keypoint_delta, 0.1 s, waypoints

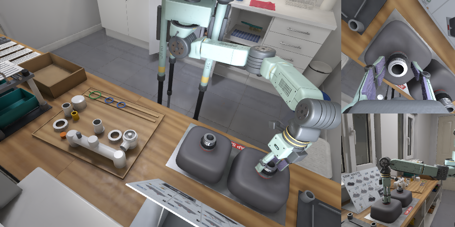R 367 534 304, 0 100 0, -97 0 -26, 64. Base. Camera 659, 5 72 69, 100 -7 0

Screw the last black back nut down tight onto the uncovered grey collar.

R500499500483501533517501468 B500500500
